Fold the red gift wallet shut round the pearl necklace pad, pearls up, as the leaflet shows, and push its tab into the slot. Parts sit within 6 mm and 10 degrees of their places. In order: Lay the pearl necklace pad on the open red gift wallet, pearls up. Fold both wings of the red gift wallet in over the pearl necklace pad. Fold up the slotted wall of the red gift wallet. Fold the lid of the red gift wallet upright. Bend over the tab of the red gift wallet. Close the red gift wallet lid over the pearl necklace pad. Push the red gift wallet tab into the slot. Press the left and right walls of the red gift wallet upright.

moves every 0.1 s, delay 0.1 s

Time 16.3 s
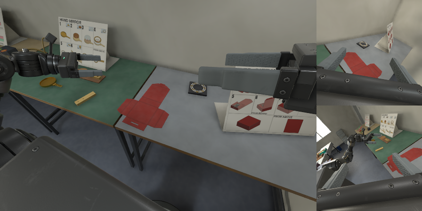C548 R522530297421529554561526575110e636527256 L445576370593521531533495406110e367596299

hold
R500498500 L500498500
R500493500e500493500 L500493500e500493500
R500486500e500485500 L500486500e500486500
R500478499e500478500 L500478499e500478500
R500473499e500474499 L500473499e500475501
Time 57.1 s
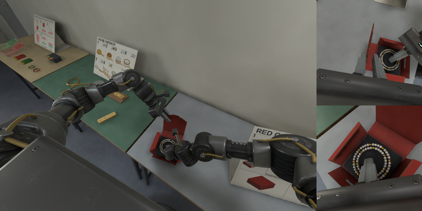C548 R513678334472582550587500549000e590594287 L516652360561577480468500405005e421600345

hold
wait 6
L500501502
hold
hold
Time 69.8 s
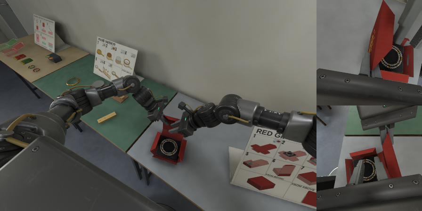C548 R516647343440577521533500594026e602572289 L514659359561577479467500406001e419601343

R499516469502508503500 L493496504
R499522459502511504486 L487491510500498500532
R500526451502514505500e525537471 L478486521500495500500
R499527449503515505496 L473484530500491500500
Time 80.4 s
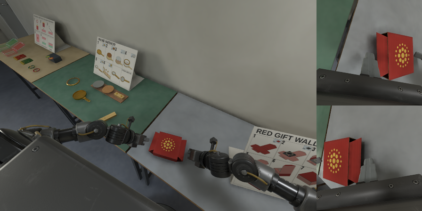C548 R541677327470577556592539496000e617614253 L486676343556577529579461452000e385615306

hold
hold
R495502502500501500500 L505502500
R489504504 L511503499500501500500
R485500505 L515499498
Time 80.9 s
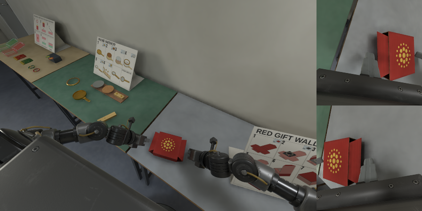C548 R540677327470577556592539495000e615614254 L488677343556577530579461452000e386616307

R485494505 L515494497
R486491505 L514492496
R485493504 L514494495
R487498504 L513498496
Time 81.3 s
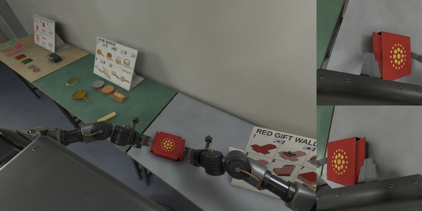C548 R534676329470577556592539495000e611615257 L493675342557577529578461452000e390619308

R489501503 L511500496
R493503502 L508502498
R496502501 L504503499
R497502500
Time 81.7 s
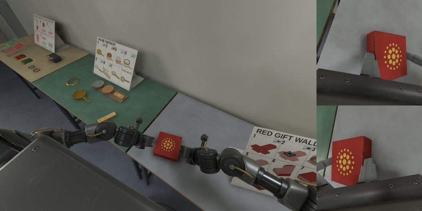C548 R531676330470577556592539495000e609615259 L496675341556577529579461452000e393620308

hold
hold
R501501499 L499501500
R505498498500500500514 L496499501499500500514
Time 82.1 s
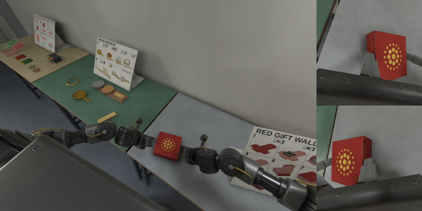C548 R531676330471577556592539495000e609615259 L496675341556577530578461452000e393620308

R511492495501500500508 L489493504500500500508
R518484492502500500522 L483485508502500499524
R521475486504500499500 L478475511504501498500
R524468482506500498529 L475468514506500498530
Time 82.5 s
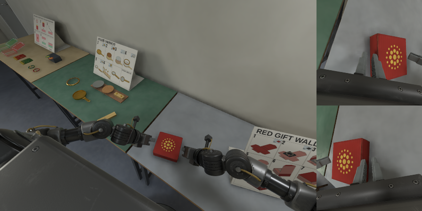C548 R537671327471576558592539496020e615613255 L491671343557576531578461451024e387615309

R523463481507500498500 L475462516507500498500
R522464482507500498516 L477464514507500498512
R517471486506500498500 L483470512506500498500
R511481490504500499500 L488480508504500499500
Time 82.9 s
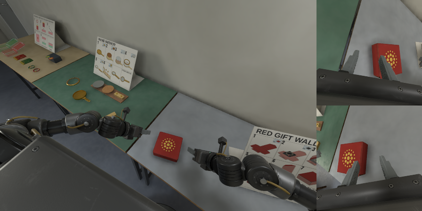C548 R545657320473571565593536499050e625608248 L482657349559572537577464448050e377603310

R505490495 L494490505503500499500
hold
hold
L500500500
